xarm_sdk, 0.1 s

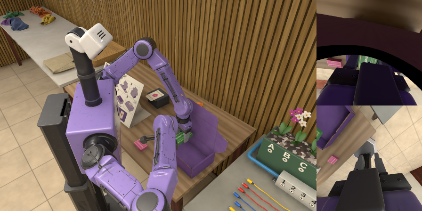R 316 -160 234, 0 0 -100, 0 -100 0, 32. L 446 82 108, 0 0 -100, 50 -87 0, 55. Base. Camera 217 -773 1043, 9 77 -63, 99 -15 -3
right.set_servo_cartesian([316.3, -160.1, 233.7, 179.9, 0.0, -0.2])
right.set_gripper_position(288)
left.set_servo_cartesian([445.8, 82.4, 108.5, -179.9, 0.1, 29.9])
left.set_gripper_position(493)
base.move(0.0, 0.0, 0.0)

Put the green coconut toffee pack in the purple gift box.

right.set_servo_cartesian([316.5, -160.0, 233.6, 179.9, 0.0, -0.2])
left.set_servo_cartesian([446.4, 82.0, 69.0, -180.0, 0.0, 29.9])
left.set_gripper_position(441)
